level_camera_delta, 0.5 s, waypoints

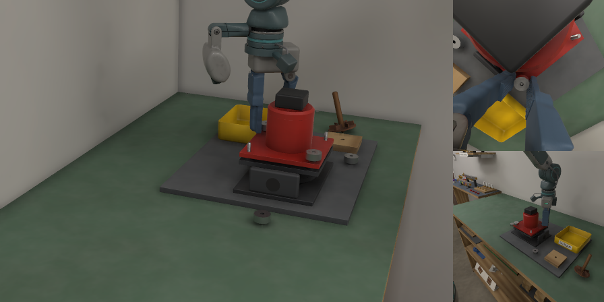R 76 402 1183, 0 100 -1, -97 0 -23, 25. Camera 488, 1 36 93, 100 -4 0

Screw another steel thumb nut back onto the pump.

R498500501500511500515
